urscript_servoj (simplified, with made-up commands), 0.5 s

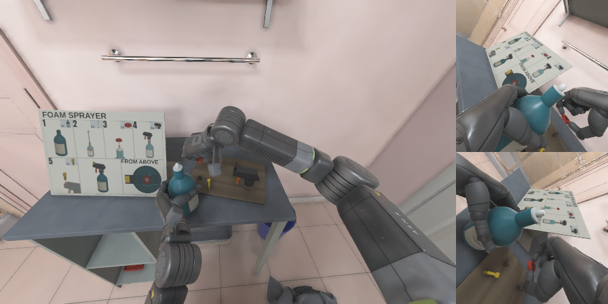R joints 89 22 -67 96 62 -70 -12, 578 13 130, 41 -12 -90, 28 96 0, 11, tips 18 29 107, 17 64 108, 6 44 68, -10 42 60, -22 41 54. L joints 11 -3 -36 129 -54 -65 120, 502 69 103, 89 -42 -18, -43 -90 -2, 71, tips 16 2 125, 21 -83 125, 5 -84 126, -12 -87 122, -27 -87 109. Torso joints 175. Base. Head -9 29. Camera 171 -14 487, 77 -13 -62, -15 -99 3
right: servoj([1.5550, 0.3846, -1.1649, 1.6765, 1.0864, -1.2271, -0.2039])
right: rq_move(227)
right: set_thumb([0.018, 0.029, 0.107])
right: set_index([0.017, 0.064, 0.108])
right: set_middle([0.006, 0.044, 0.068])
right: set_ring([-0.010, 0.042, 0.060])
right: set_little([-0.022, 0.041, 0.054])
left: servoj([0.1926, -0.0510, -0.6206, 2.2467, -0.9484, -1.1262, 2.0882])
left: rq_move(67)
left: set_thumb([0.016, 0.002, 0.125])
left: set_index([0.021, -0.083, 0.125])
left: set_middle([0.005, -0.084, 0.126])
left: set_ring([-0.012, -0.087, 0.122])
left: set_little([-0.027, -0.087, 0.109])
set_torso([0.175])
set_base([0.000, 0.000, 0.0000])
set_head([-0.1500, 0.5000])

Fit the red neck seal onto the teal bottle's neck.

right: servoj([1.7073, 0.2881, -1.0874, 1.7657, 1.2359, -1.3755, -0.1540])
right: rq_move(255)
right: set_thumb([0.018, 0.032, 0.106])
right: set_index([0.018, 0.061, 0.107])
left: servoj([0.1918, -0.0492, -0.6171, 2.2446, -0.9377, -1.1293, 2.0859])
left: rq_move(107)
left: set_thumb([0.012, -0.034, 0.125])
left: set_index([0.020, -0.061, 0.122])
left: set_middle([0.005, -0.072, 0.124])
left: set_ring([-0.012, -0.083, 0.122])
left: set_little([-0.027, -0.081, 0.110])
set_torso([0.174])
set_head([-0.1511, 0.5000])
